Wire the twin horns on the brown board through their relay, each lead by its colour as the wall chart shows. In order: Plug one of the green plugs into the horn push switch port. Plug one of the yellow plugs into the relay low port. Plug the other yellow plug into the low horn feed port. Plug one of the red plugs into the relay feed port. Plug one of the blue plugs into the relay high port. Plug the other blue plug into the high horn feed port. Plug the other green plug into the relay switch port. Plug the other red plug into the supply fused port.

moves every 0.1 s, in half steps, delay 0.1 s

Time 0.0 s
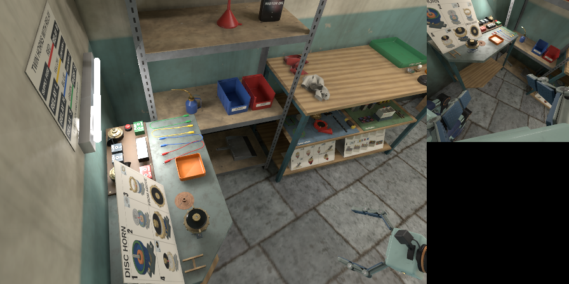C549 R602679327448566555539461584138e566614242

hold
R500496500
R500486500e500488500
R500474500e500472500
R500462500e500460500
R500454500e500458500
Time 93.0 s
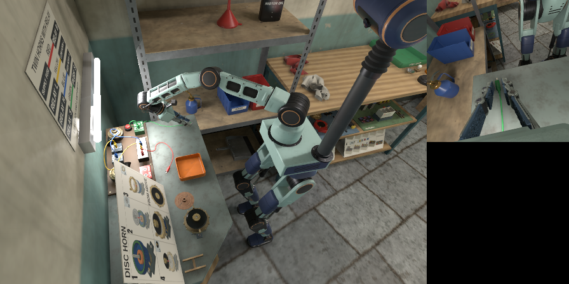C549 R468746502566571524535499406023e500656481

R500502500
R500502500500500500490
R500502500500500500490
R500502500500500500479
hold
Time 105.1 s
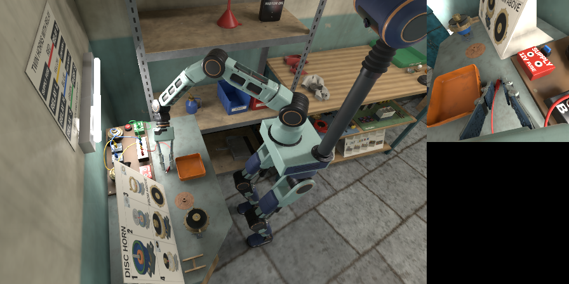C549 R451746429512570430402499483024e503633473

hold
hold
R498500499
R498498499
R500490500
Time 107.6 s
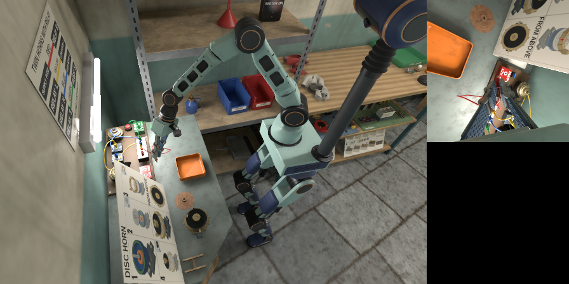C549 R441716424464590476461463416011e531592450

R467488487539454546500
R464498489540454544500
R466520489540456540500
R474540489538458536500
R485554494534464528500
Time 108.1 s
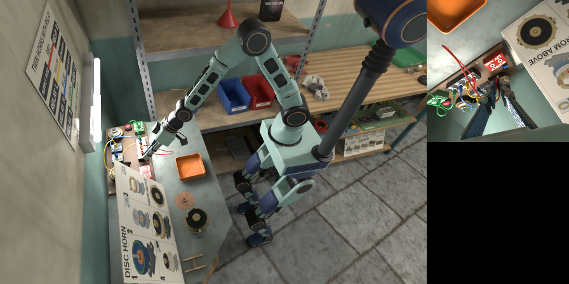C549 R433717421437577486512492401011e527594442

R493556500525474517500
R497546501515486510500
R499534502505494503500
R500518500
R500508500
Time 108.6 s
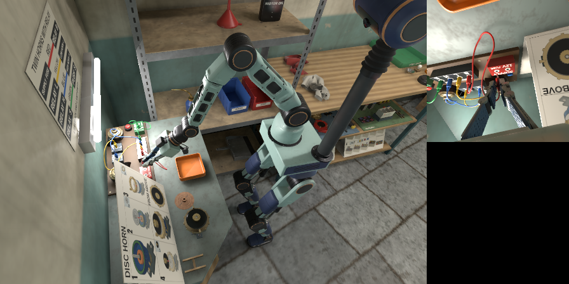C549 R431729420430571486529510405011e520601438

hold
hold
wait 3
R499504502
R501508503499500502500
R502512501
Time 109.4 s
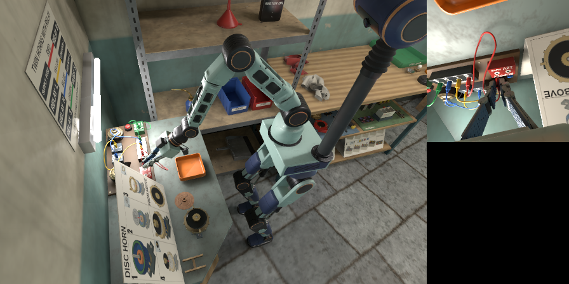C549 R431730420430571486529510405011e519602439

R502514501
R500512500
R502510501
R502512501
R502514501
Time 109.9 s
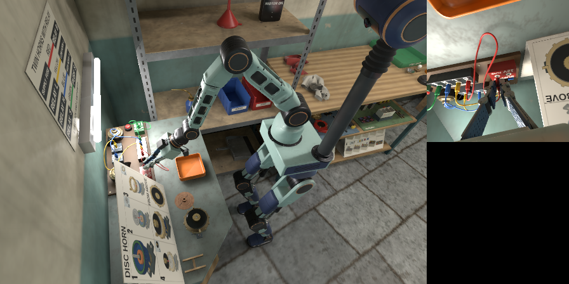C549 R431732420430570486529510405011e517604439

R503518502
R503518502
R505522503
R505524503
hold
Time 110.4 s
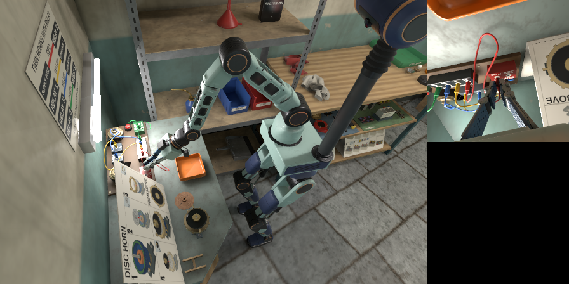C549 R431733420428568485529510405011e516605439

hold
hold
R501508503
R498502503
R496498502
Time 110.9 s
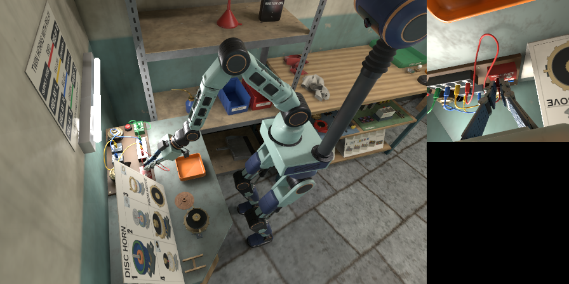C549 R431733420430570485529509405011e517605439

R496494502
hold
hold
R496494502501502503510
hold
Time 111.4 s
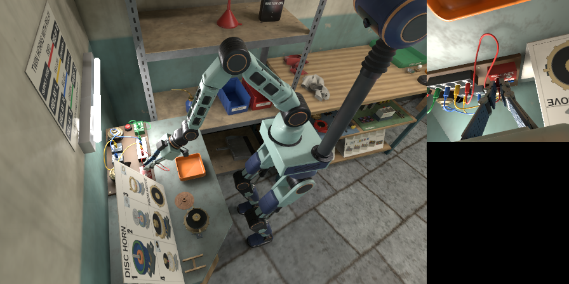C549 R431733420431571486529509405011e517604439

hold
hold
R510490500
R524472504
R538446512498500499506
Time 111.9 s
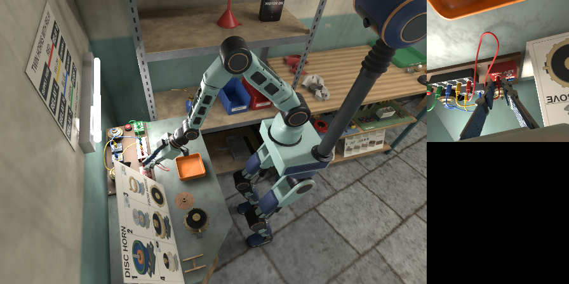C549 R433730421430570486528510405021e520601438

R552426519
R552412531498500496540
R540406544493500493540
R522414552491498492540e583452570
R506438551494500491540e557474559
